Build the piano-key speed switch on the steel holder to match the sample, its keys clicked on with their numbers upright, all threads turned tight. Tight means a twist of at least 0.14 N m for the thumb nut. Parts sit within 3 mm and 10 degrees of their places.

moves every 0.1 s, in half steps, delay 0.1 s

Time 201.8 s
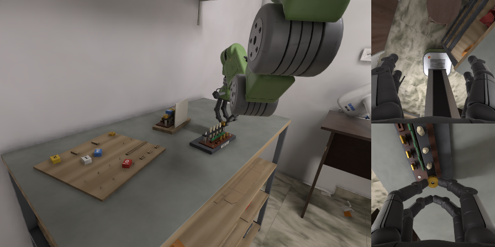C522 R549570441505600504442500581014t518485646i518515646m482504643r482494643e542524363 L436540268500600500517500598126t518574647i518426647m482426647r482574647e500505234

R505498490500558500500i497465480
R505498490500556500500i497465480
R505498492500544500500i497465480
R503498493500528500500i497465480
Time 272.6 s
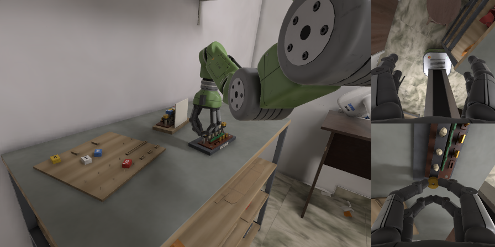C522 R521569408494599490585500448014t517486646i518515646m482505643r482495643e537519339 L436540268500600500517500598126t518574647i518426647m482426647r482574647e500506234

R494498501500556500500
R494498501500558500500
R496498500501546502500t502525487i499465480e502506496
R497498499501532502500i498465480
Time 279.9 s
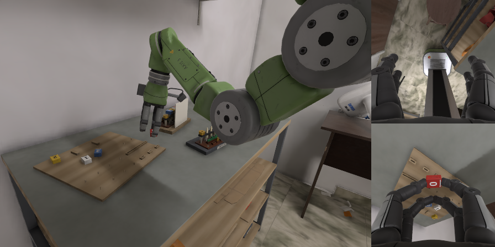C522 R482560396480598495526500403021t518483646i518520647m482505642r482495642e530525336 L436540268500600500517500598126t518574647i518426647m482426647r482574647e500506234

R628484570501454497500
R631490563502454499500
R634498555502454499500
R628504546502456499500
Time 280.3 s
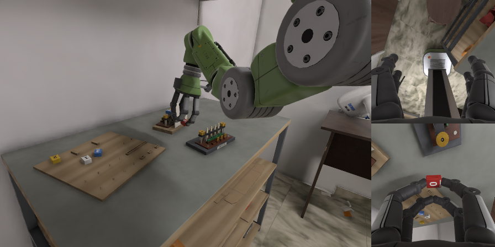C522 R511559411483598488559501419021t518483646i518520647m482505642r482495642e535516344 L436540268500600500517500598126t518574647i518426647m482426647r482574647e500506234

R601514532501464497500
R566518521501476497500
R534514510501488497500
R513504502502496499500
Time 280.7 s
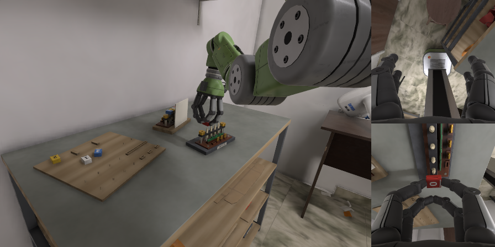C522 R523561415485598486570500428021t518483646i518520647m482505642r482495642e538513348 L436540268500600500517500598126t518574647i518426647m482426647r482574647e500506234

hold
R502498496502500499500
hold
R502506499499500498500
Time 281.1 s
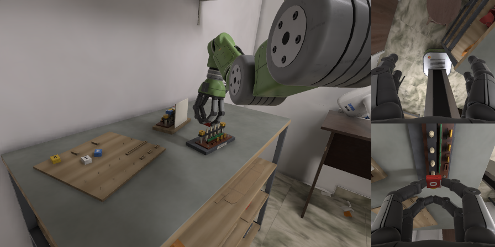C522 R523562415486598486570500429021t518483646i518520647m482505642r482495642e538514348 L436540268500600500517500598126t518574647i518426647m482426647r482574647e500506234

R499514498
R499512498499500498500
R500506500
R502506499
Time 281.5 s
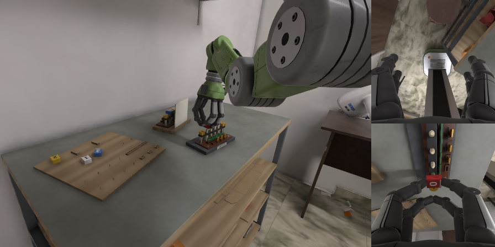C522 R523564415487598485570499429021t518483646i518520647m482505642r482495642e537514348 L436540268500600500517500598126t518574647i518426647m482426647r482574647e500506234

R502508496
hold
hold
hold
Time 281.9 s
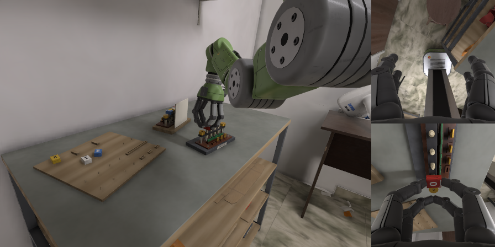C522 R523565415487598486570499429021t518483646i518520647m482505642r482495642e537515348 L436540268500600500517500598126t518574647i518426647m482426647r482574647e500506234

hold
R502506499
R501514497
R501516497
R502516496
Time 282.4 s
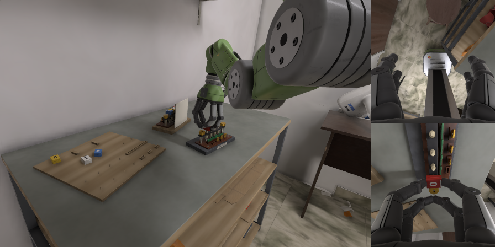C522 R523566415487598486570499429021t518484646i518520646m482505642r482495642e537516348 L436540268500600500517500598126t518574647i518426647m482426647r482574647e500506234

R502518496
hold
R500518496
R500516496
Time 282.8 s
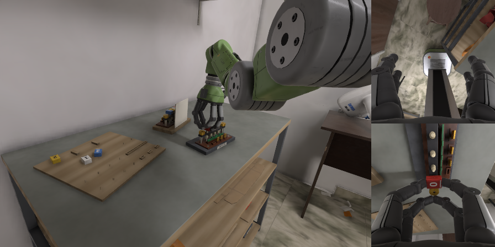C522 R523567415487598487570499429021t518484646i518520646m482505642r482495642e537516348 L436540267500600500517500598126t518574647i518426647m482426647r482574647e500506234

R501508495
R501502495
R502496496
R502488496
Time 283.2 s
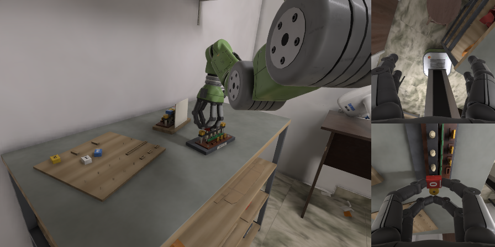C522 R523566415487598486570499429021t518484646i518520646m482505642r482495642e537516348 L436540268500600500517500598126t518574647i518426647m482426647r482574647e500506234

R502484496
R502484496
Re499478503
hold
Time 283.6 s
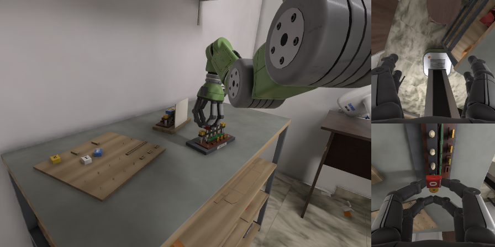C522 R523565415487598485570499429021t518483646i518520647m482505642r482495642e537514348 L436540268500600500517500598126t518574647i518426647m482426647r482574647e500506234

hold
hold
R501498497t500518493i500474489m500483491r500517491
R502504499t500501500i500499500m500499500r500501500
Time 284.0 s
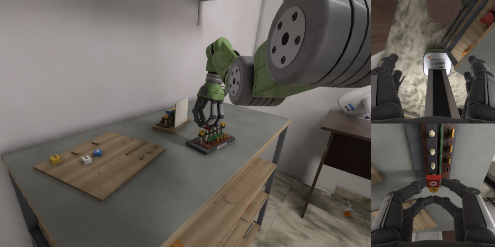C522 R523565415487598485570499429021t518483646i518520647m482505642r482495642e537514348 L436540268500600500517500598126t518574647i518426647m482426647r482574647e500506234

R501504497t500499500i500501500m500501500r500499500
Rt500499500i500501500m500501500r500499500
Rt500498499i500501499m500501499r500499499
Rt500498499i500501499m500502499r500498499
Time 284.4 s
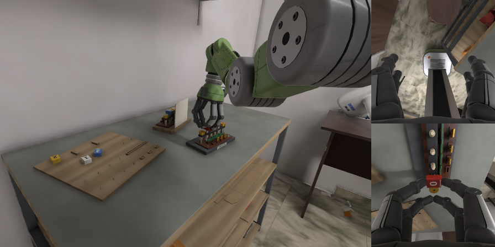C522 R523566415487598486570499429026t518481647i518523647m482507643r482493643e537514348 L436540268500600500517500598126t518574647i518426647m482426647r482574647e500506234

Rt500493500i500506500m500512502r500488502
R502494496i500505500m500515503r500486503
R501472497t500496501i500502500m500514504r500486504
R491452496i500499500m500509503
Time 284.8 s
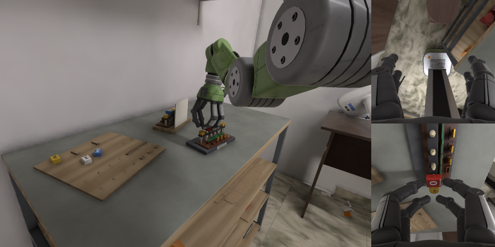C522 R523565415487598486570499429037t518474646i518527647m482518644r482482644e537514348 L436540268500600500517500598126t518574647i518426647m482426647r482574647e500506234

R449442493r500495502
R407450486502500499500m500503501
R378462480503498498500
R371476475m500501500r500499500
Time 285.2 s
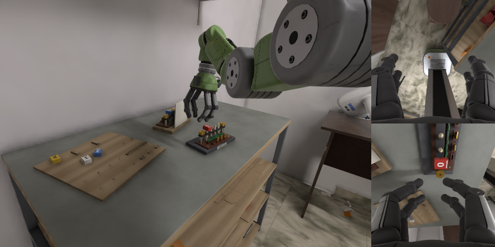C522 R506554413488598487570499429036t518474647i518526647m482525647r482476647e532510348 L436540268500600500517500598126t518574647i518426647m482426647r482574647e500506234

R369486469502500499500
R372492462502500499500
R375496456502500499500
R377500450503500501500
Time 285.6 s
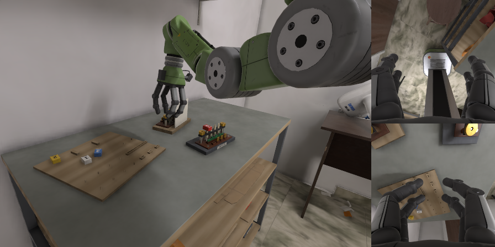C522 R479552406490599488571498429036t518474647i518526647m482525647r482475647e523511349 L436540268500600500517500598126t518574647i518426647m482426647r482574647e500506234

R378506445504500500500
R378510441
R382516436503500501500
R385522434503498501500
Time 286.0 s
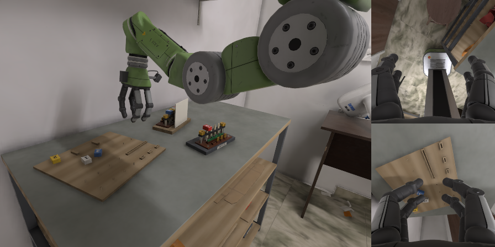C522 R454555395492599490571499429036t518474647i518526647m482525647r482475647e512514348 L436540268500600500517500598126t518574647i518426647m482426647r482574647e500506234

R390532431503498501500
R397544429504500500500
R414562435e460504480 Le498502501
R433576447503500501500
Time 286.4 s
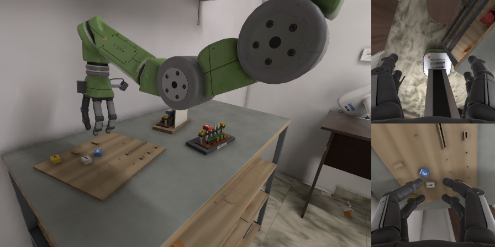C522 R435562382494600492571499430036t518474647i518526647m482525647r482475647e501516345 L436540268500600500517500598126t518574647i518426647m482426647r482574647e500506234

R462572467
R486558485
R500530496
hold
